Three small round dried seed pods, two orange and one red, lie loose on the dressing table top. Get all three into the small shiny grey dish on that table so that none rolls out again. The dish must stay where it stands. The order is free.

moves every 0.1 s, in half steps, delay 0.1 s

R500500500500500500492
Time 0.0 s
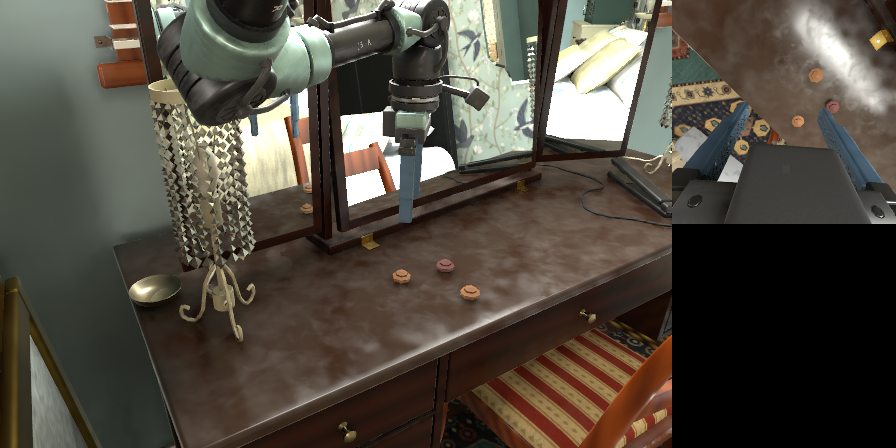C526 R525578418500600500525500597080e474518363

R505498508502504504500
R514494519505510510480
R527486533508518515500
R541480552510524519493
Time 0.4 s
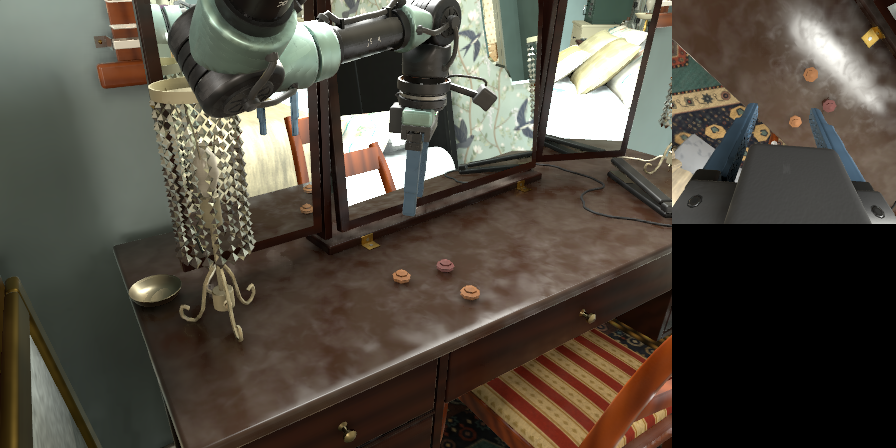C526 R527577421495600503531499595059e476517366

R550476563510526521500
R553474569512526523500e571452565
R553474567512526521500e570452555
R548476560512528521500
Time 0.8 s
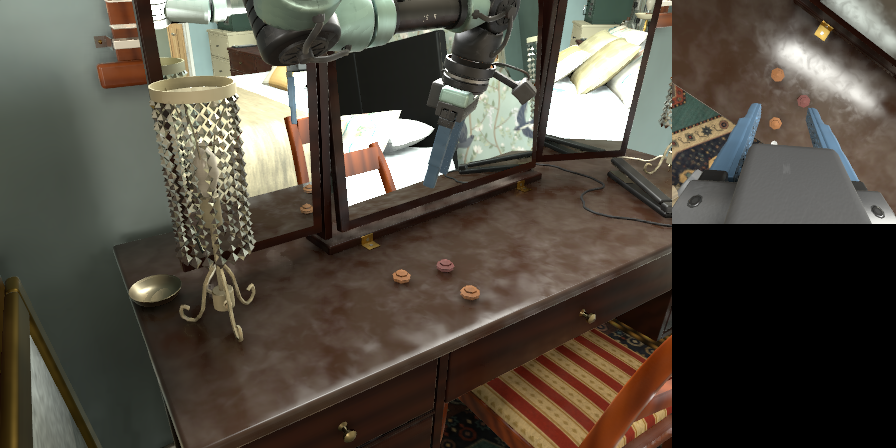C526 R538571435480597513549498587052e489508380

R537482547512524519500
R525488532510520515500
R514492519507514509500
hold
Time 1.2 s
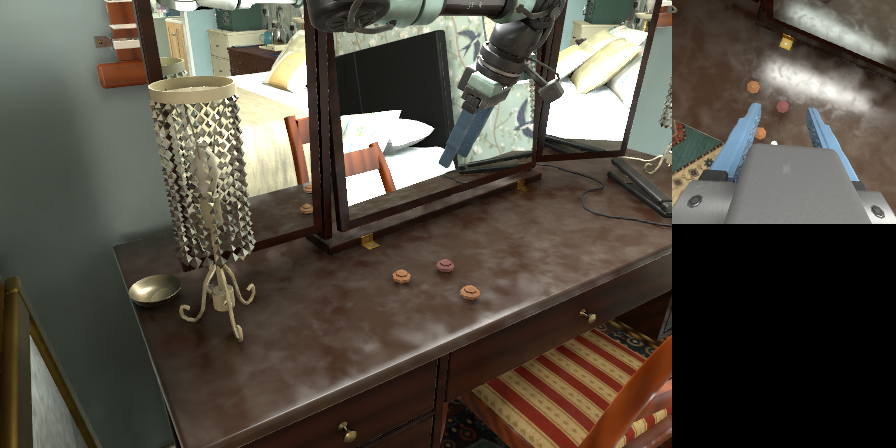C526 R545568444471593524563500578052e502502387

hold
hold
hold
R500502500
R500508500e502504502
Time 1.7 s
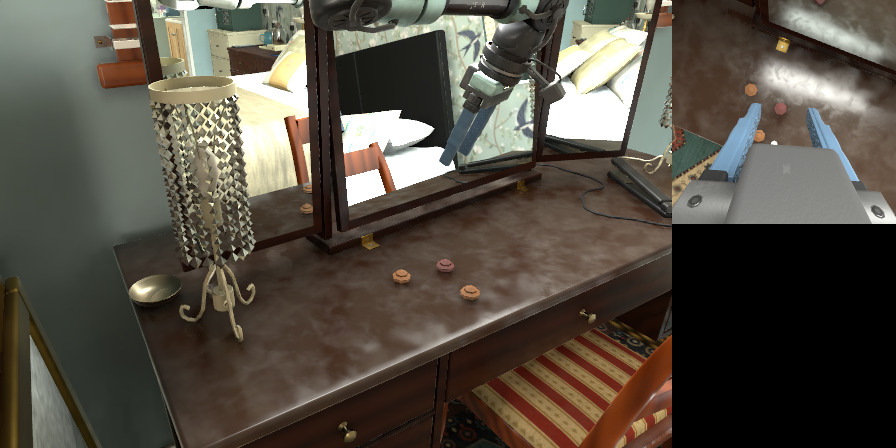C526 R546568445470592525564500577052e502501387

R500518500e502516502
R500530500e502530502
R500540500e502538500
R500546500e504540500
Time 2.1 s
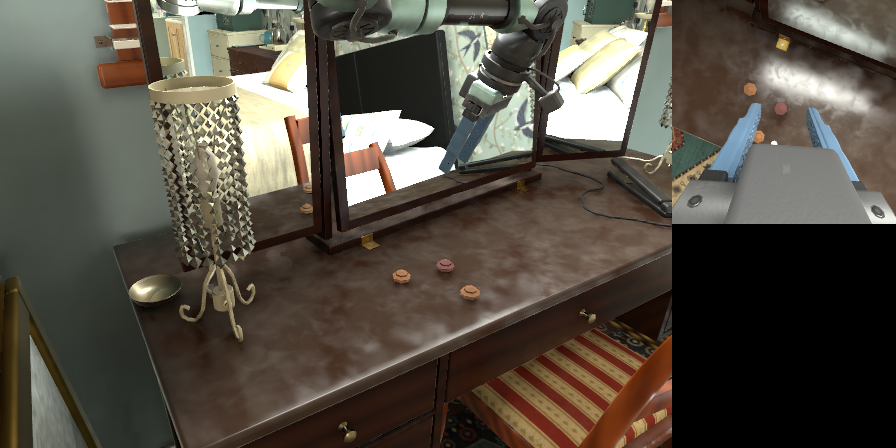C526 R546572445470592525564500577052e503505387

R500544500e502538500
R500540500e502538500
R500534500e500536500
R500532500e500536502
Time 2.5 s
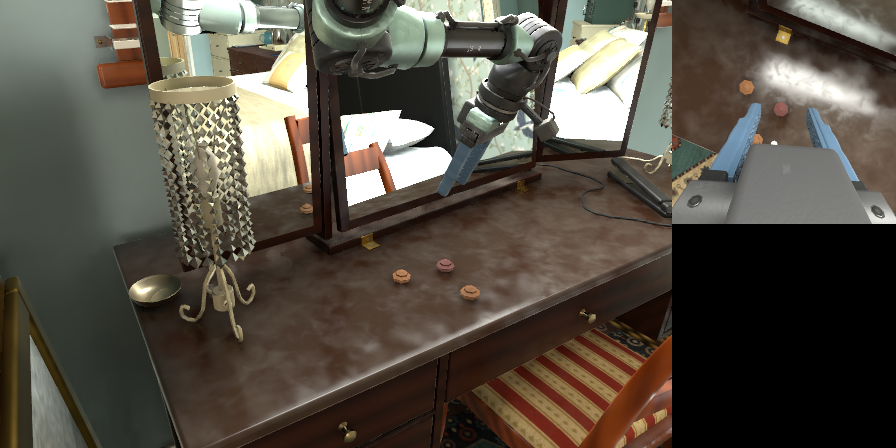C526 R546582445470592525564500577052e503513387

R500536500e500538502
R500540500e502540500
R500536500e500536500
R500536500e500536502
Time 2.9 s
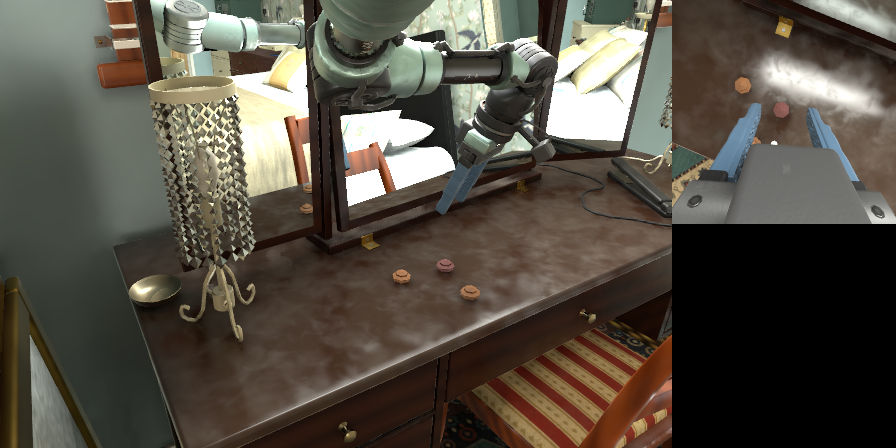C526 R546590445470592525564500577052e503522387

R500538500e500538502
R500542500e502542500
R500538500e502540500
R500536498e500536502
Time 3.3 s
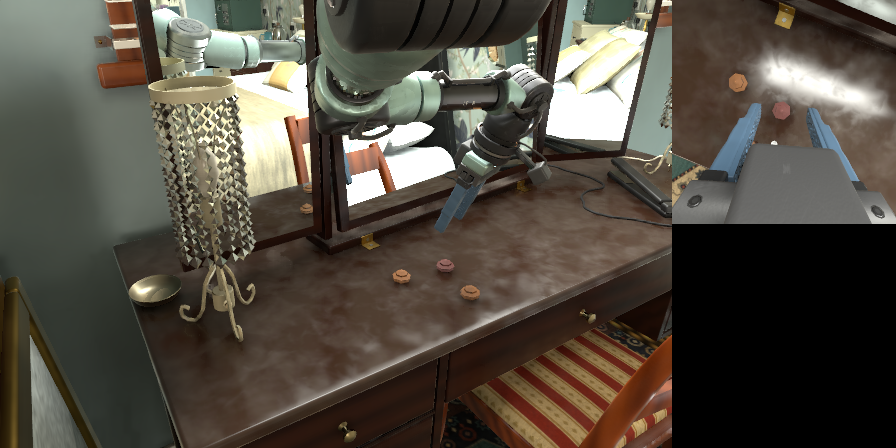C526 R546598445470592525564500577052e503530387

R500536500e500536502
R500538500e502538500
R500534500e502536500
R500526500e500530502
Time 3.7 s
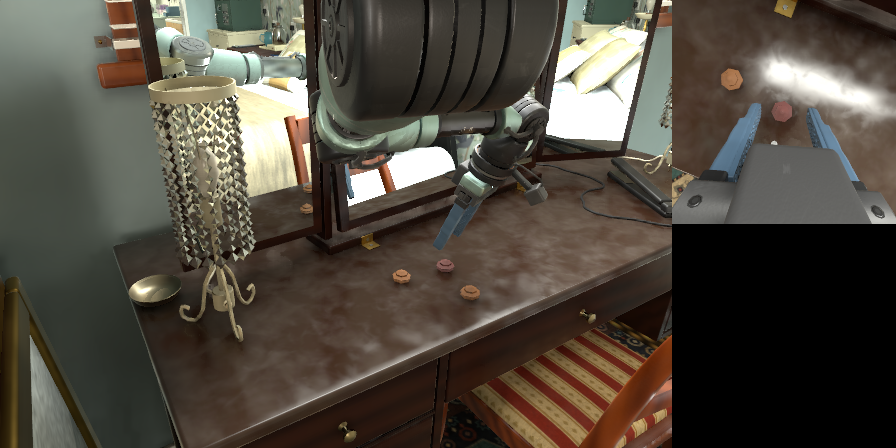C526 R546607445470592525564500577052e503539387

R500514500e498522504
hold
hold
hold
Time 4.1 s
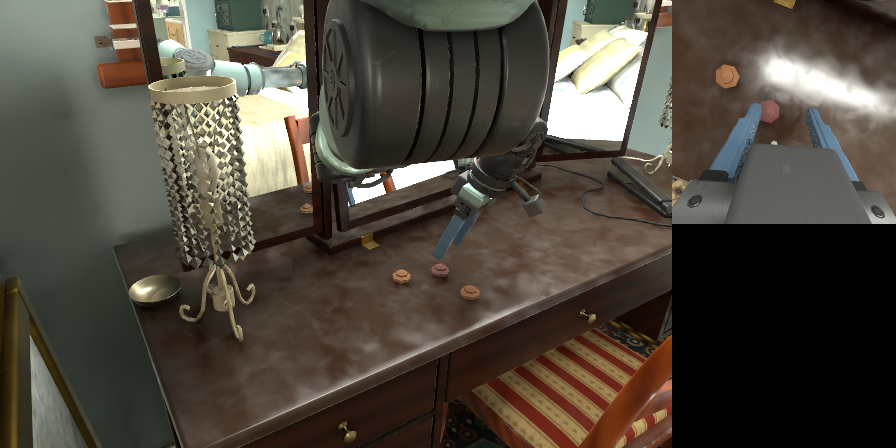C526 R546610445470592525564500577052e502543387

hold
hold
R489502487500502500491
R477502470500506500500
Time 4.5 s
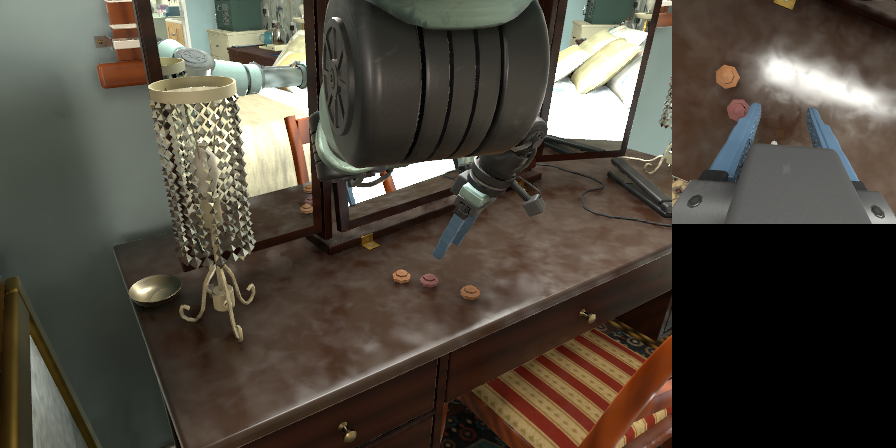C526 R545610444470592525564500577052e502543387

R465506455500506500500
R461514448500506500500
R468526459e458516478
R482536476
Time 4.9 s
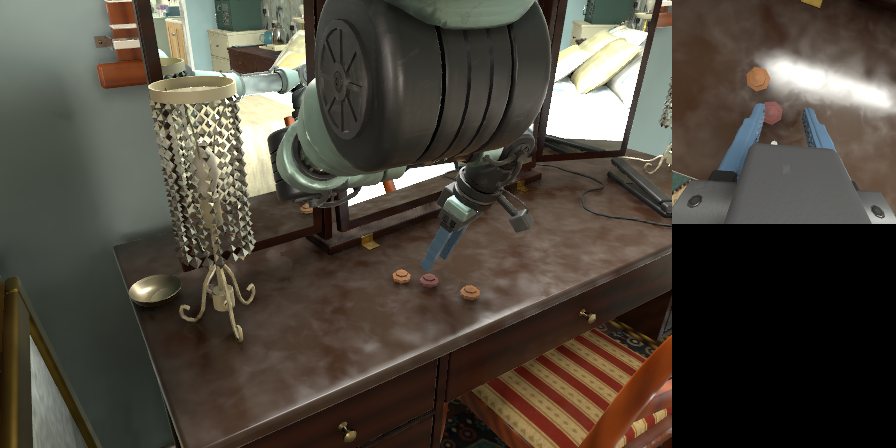C526 R538612435472592527568499574043e491547382

R491532491
R498524496
R500512500
hold
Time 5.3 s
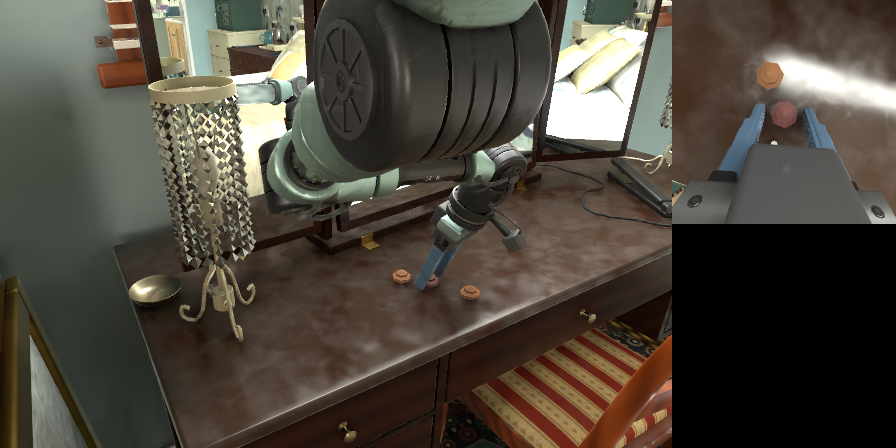C526 R536618433472592527568500574043e489550380

hold
R500500500500500502480
hold
hold
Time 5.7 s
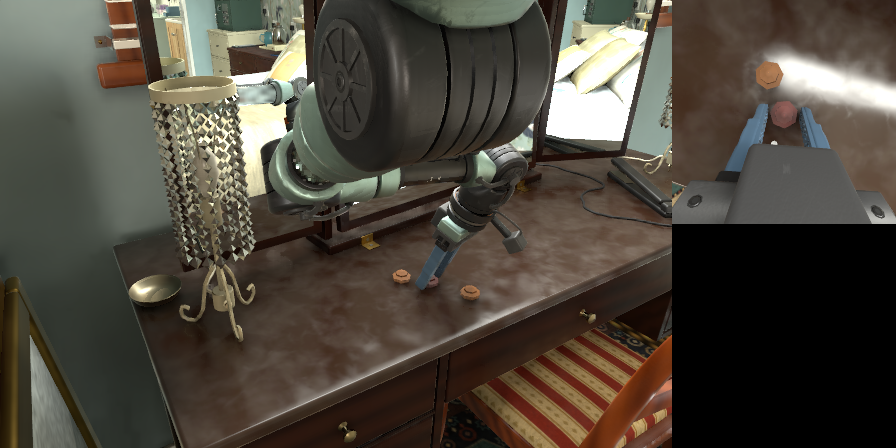C526 R536618433471592527568500574029e489550380

R500500500500500500494
hold
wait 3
R500496500
R500480500
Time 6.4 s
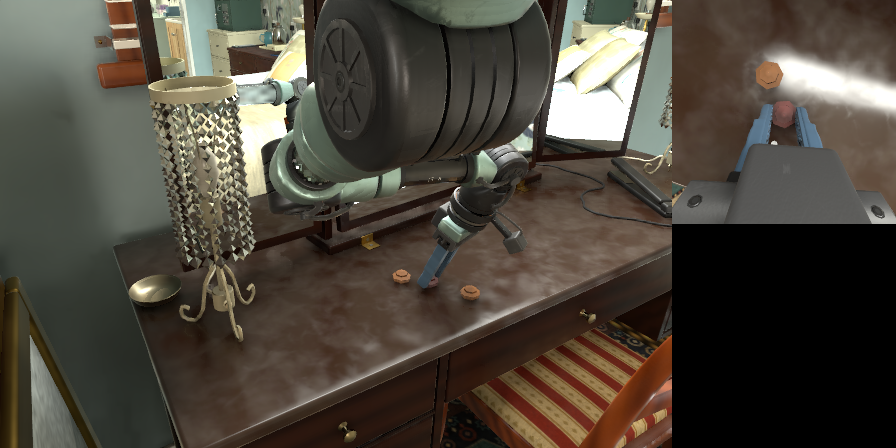C526 R536618433471592527568500574026e489550380

R498466500
R500460500
R500460500
R500474500
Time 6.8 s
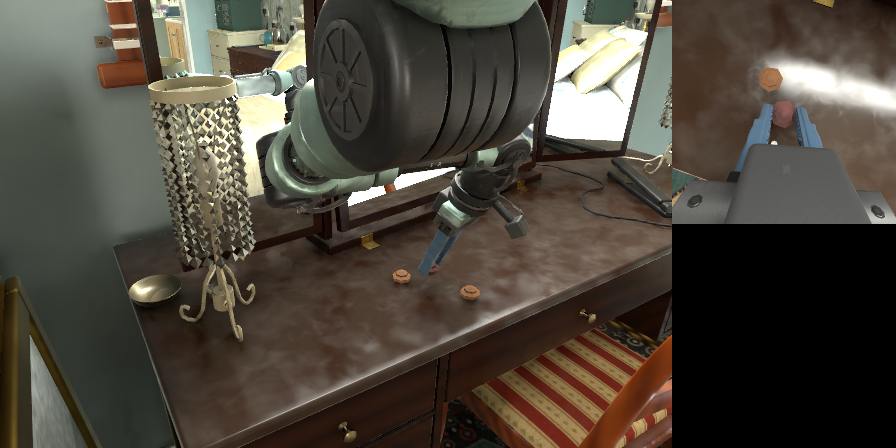C526 R536612433471592527568500574026e488548381

hold
hold
hold
R485500491500508500500e475494494
R468498479500516498500e450494481
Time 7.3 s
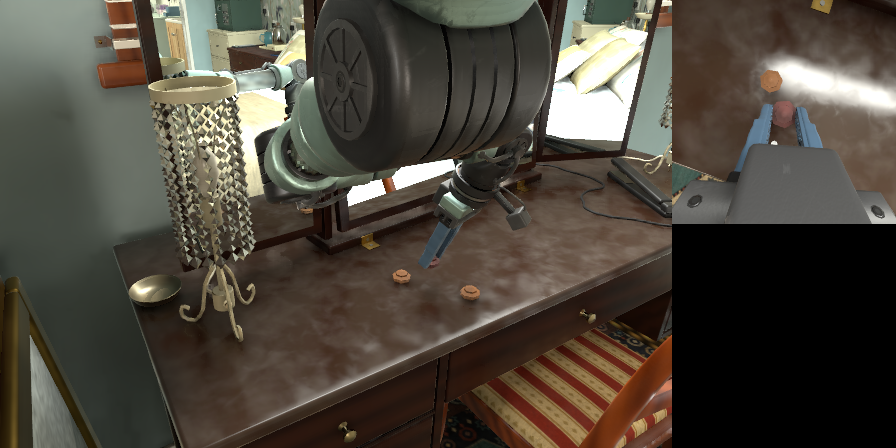C526 R536609433471592527568500574026e488547381

R444494463500522498500e422496461
R429494449498526500500e406494445
R422494439498526500500e399488432
R419494434498526500500e402482421
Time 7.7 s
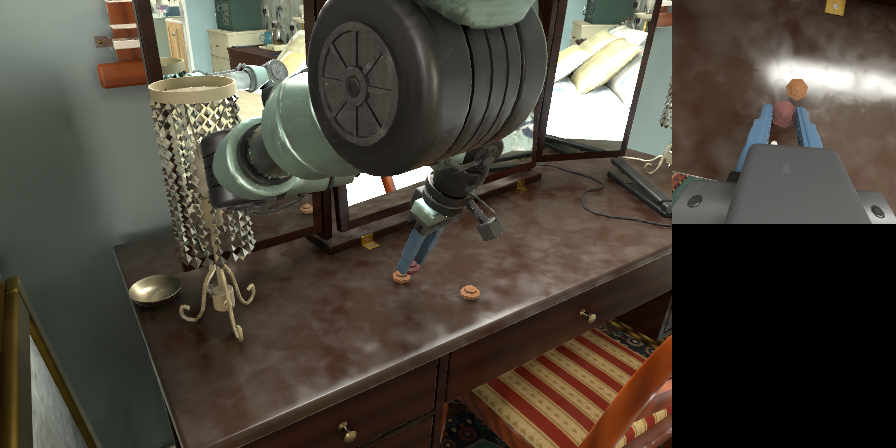C526 R525608425476592531579499562026e472546373

R421496431498528500500e407474411
R423496429500528500500e412462402
R423496429500528500500e419454391
R423496427498528500500e430446382
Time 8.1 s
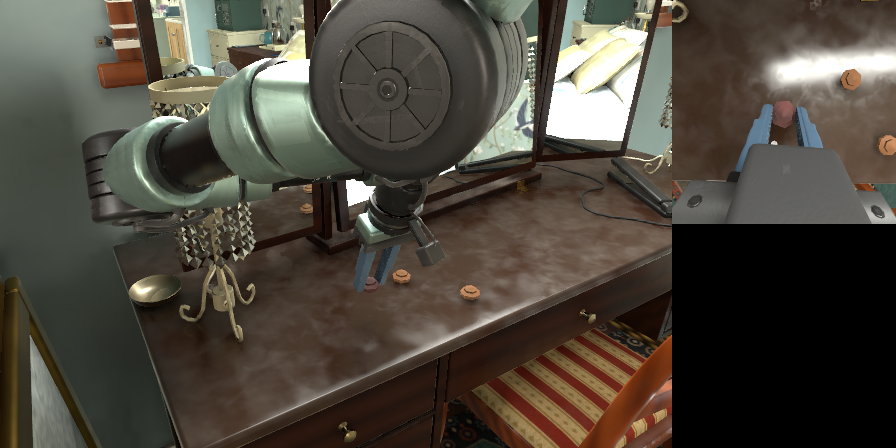C526 R510607412483592535589499546026e451540354

R423496429498526500500e442436375
R421496431498526498500e459428369
R419496434498528498500e473414366
R417496436500528500500e490402378
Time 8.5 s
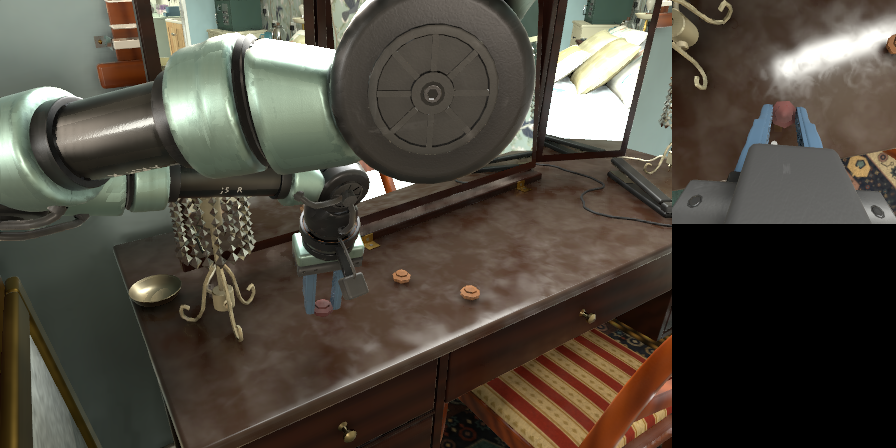C526 R490606395492592538597499524026e438526326

R414496440500528500500
R411498448498528498500
R406498461498528498500e520396462
R403496475500528498500e519416488
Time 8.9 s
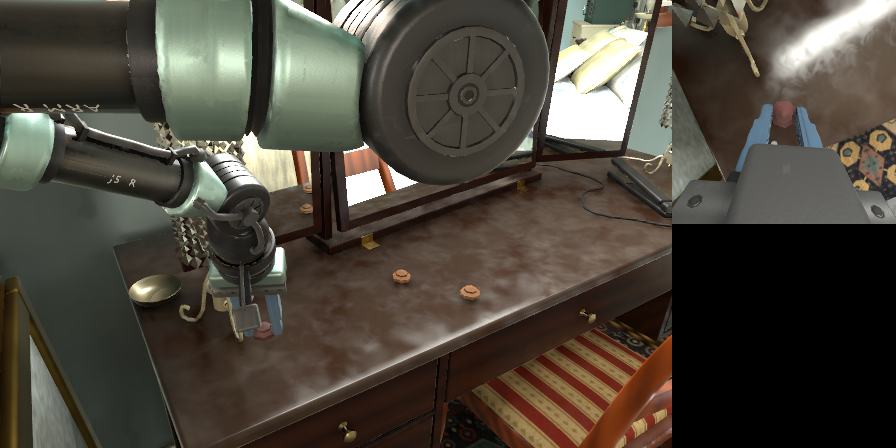C526 R471605381501593538600498503026e439504304

R411496495500524500500e511440513
R421496512502520502500e504470520
R426498521500520502500e496516498
R421498536500524500500e488560485
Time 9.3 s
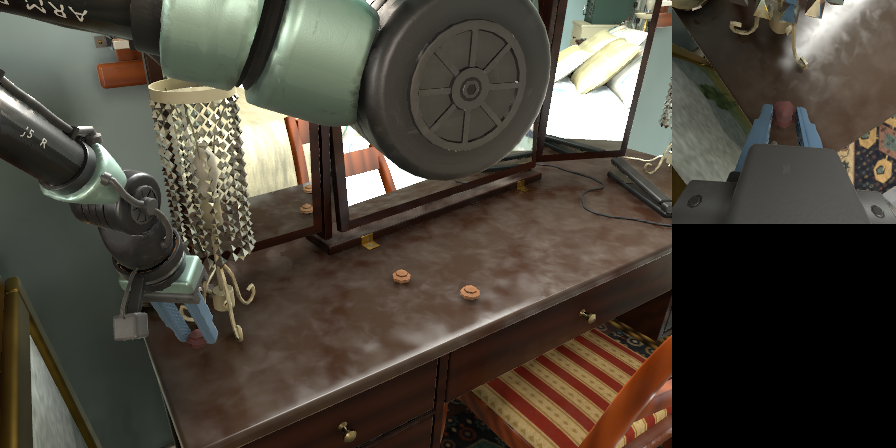C526 R451604379508592537599498485026e441490304

R421498552500528498500e484578498
R424498566502530500500e481576534
R431500575502528500500e484564558
R440500580500528500500e487558578
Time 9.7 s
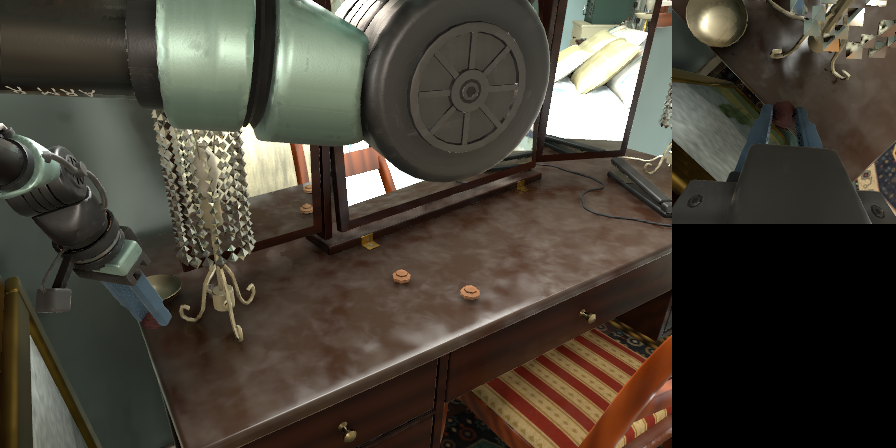C526 R434604390516592535594497466026e438505305

R448500581500528502500
R457502577500528502500
R467504570500526502500
R476504563500522502500
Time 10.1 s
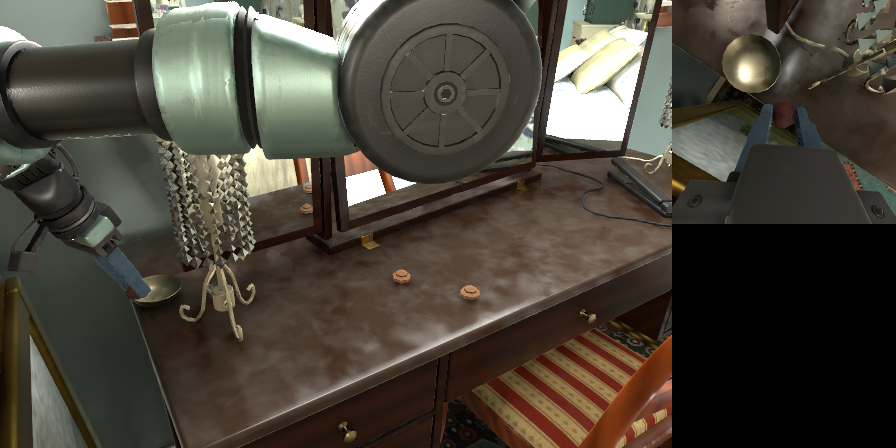C526 R423604407524592531584496446026e437517324

R485508554500516502500e518522585
R498514540
R505516528
R506514518
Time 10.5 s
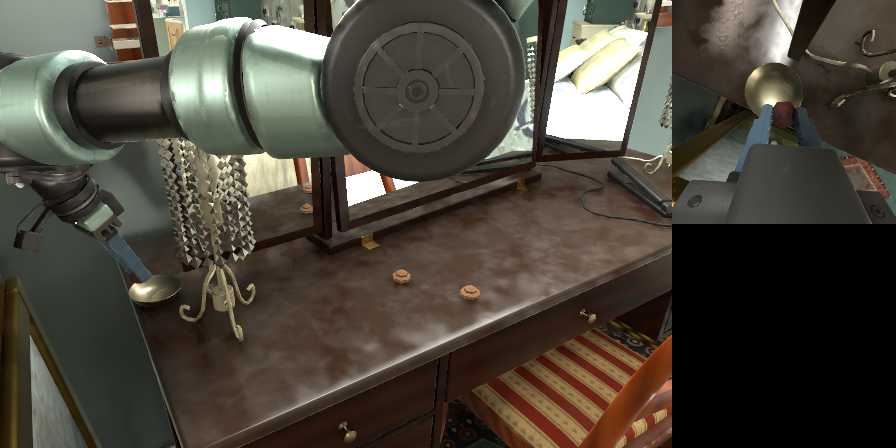C526 R420606419527592527577496436026e441523341

R505510512500500500500
hold
hold
hold
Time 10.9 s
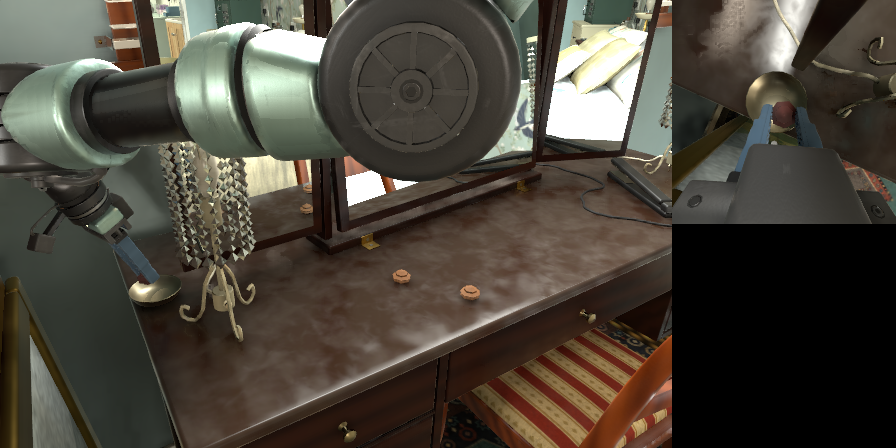C526 R421608422527592528577496436026e442525344

R507510509
R514522517
R513530515
R507532509
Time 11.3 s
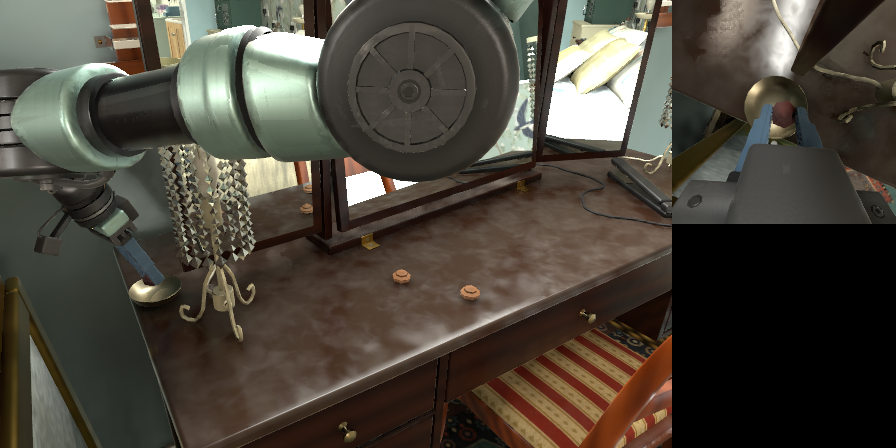C526 R422609423527592528577496436026e443526346

R502526504
R500518500502500500510
R500510500500500500506
hold
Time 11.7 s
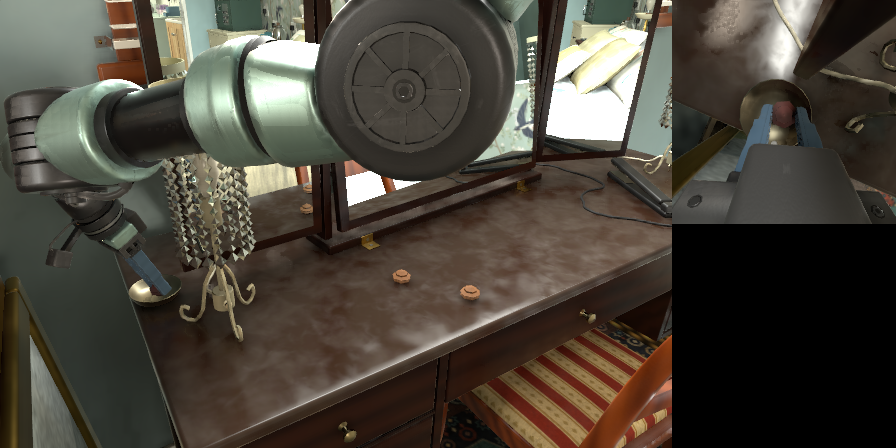C526 R424616425527592528577496436031e445530348

R500500500
hold
hold
hold
R500486500
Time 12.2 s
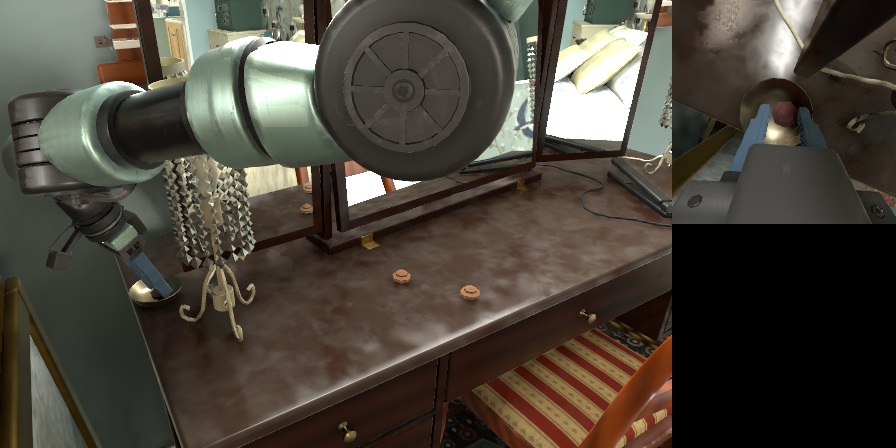C526 R424616425527592528577496436032e445531349

R500474498
R497464488502488500500e476464462
R496462476502476500500
R498470458500470500500
